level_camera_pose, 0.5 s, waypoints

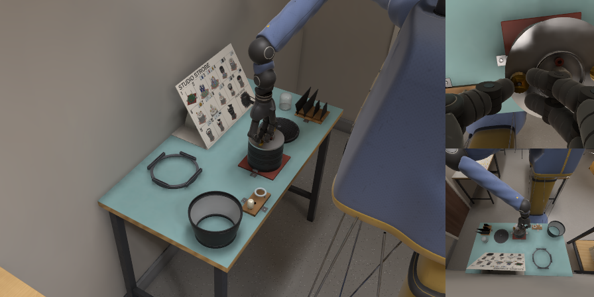R 146 1146 1413, 0 100 0, 67 0 75, 12, tips 0 -18 177, 15 16 178, -15 17 178. Base. Camera 2070, 0 65 76, 100 0 0
R537786603500600500567500575012t500500500i500500500m500500500 B500500500

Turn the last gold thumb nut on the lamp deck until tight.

R536786603500600500478500598012
